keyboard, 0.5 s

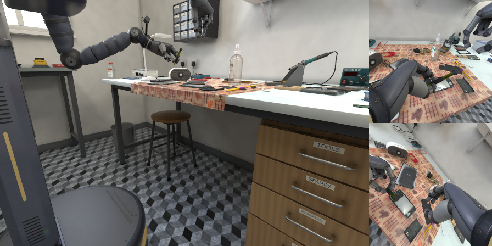R 63 -129 860, 6 100 5, 47 -7 88, 21, tips 16 31 123, 24 66 125, 6 67 124, -10 40 66, -22 39 59. L -47 -30 944, 54 70 -48, -74 12 -66, 7, tips 16 -36 123, 23 -58 125, 6 -58 125, -10 -43 56, -22 -42 51. Base. Camera 856, 0 29 96, 100 0 0

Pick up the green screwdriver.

R> a78 r15 w77 i2 l3 z8 thumb -1 -7 4 index 0 3 2 middle 0 2 2 L> d4 r3 w4 k14 q5 l13 x7
